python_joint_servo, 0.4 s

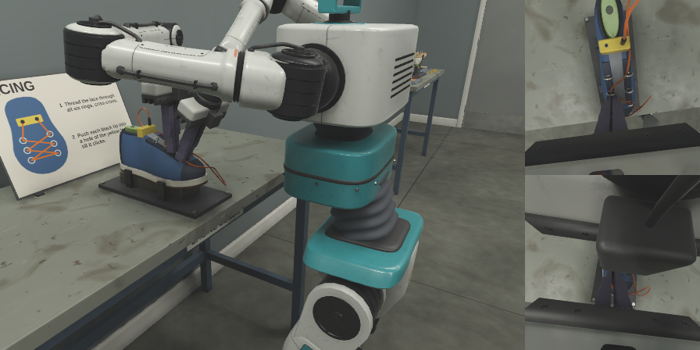R joints 124 -14 -113 101 -90 67 -64, 405 104 980, 49 -1 -87, -3 -100 0, 6. L joints 99 31 -91 103 97 -91 -110, 439 103 996, 2 0 -100, -3 -100 0, 2. Torso joints 377. Base. Camera -227 812 1301, 46 -81 -37, -86 -50 1
right.servo_j([2.156, -0.238, -1.968, 1.770, -1.575, 1.163, -1.121])
right.gripper.move(0.006)
left.servo_j([1.729, 0.537, -1.596, 1.792, 1.700, -1.587, -1.912])
left.gripper.move(0.002)
torso.move(0.377)
base.move(0.000, 0.000, 0.000)

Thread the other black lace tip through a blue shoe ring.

right.servo_j([2.112, -0.221, -1.938, 1.769, -1.614, 1.207, -1.125])
right.gripper.move(0.021)
left.servo_j([1.727, 0.535, -1.596, 1.787, 1.703, -1.587, -1.912])
left.gripper.move(0.000)
